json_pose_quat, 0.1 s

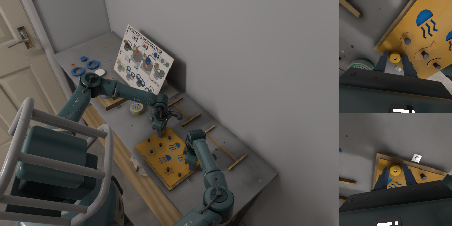R 507 21 35, 0 0 -100, -87 -50 0, 38. L 505 246 36, -1 -1 -100, -87 -49 1, 38. Base. Camera 86 -356 1049, 39 51 -77, 79 -61 0
{"right": {"position": [0.507, 0.021, 0.035], "rotation": [0.002, -0.865, 0.501, -0.001], "gripper": 0.038}, "left": {"position": [0.505, 0.246, 0.036], "rotation": [0.005, 0.862, -0.507, -0.002], "gripper": 0.038}, "base": [0.000, 0.000, 0.000]}

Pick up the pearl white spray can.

{"right": {"position": [0.507, 0.021, 0.034], "rotation": [0.002, -0.866, 0.501, -0.001]}, "left": {"rotation": [0.005, 0.868, -0.496, -0.002]}}
